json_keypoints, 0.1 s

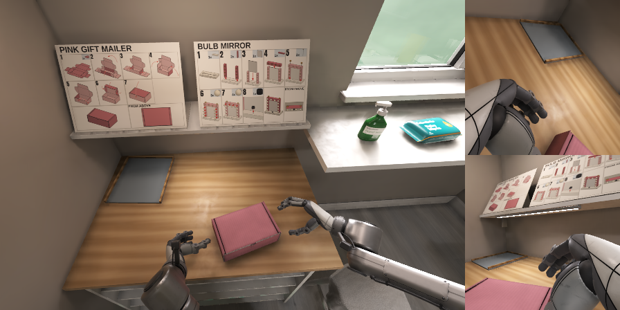R 490 -177 906, 2 76 -64, 83 35 43, 72, tips 11 7 134, 25 95 136, 7 94 136, -11 95 131. L 411 129 908, 64 -56 -52, -35 -82 45, 63, tips 12 -11 134, 25 -90 135, 7 -91 135, -11 -91 131. Base. Head 2 45. Camera 134 1 1574, 71 3 -70, 4 -100 0
{"right": {"points": [487.7, -268.7, 983.2, 451.5, -192.9, 886.0, 527.9, -161.1, 925.8], "thumb": [11.4, 6.6, 134.0], "index": [24.6, 94.7, 135.7], "middle": [6.5, 94.5, 135.9], "ring": [-11.2, 95.4, 131.3]}, "left": {"points": [333.4, 196.1, 970.6, 395.9, 94.4, 927.2, 425.2, 162.8, 889.4], "thumb": [12.1, -11.0, 133.7], "index": [24.6, -90.2, 135.3], "middle": [6.7, -91.2, 134.8], "ring": [-11.2, -91.0, 131.3]}, "base": [0.0, 0.0, 0.000], "head": [0.040, 0.780]}

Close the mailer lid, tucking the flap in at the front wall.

{"right": {"points": [487.5, -268.7, 983.2, 451.4, -192.9, 886.0, 527.7, -161.0, 925.8], "thumb": [11.8, 6.3, 134.1], "index": [24.6, 94.5, 135.7], "middle": [6.5, 94.7, 135.9], "ring": [-11.2, 96.0, 131.3]}, "left": {"points": [332.1, 198.2, 970.1, 394.7, 96.6, 926.6, 423.9, 164.7, 889.0], "thumb": [12.3, -11.4, 133.4], "index": [24.6, -89.9, 135.2], "middle": [6.7, -90.7, 134.7], "ring": [-11.4, -91.1, 130.7]}, "base": [0.1, 0.2, 0.000]}
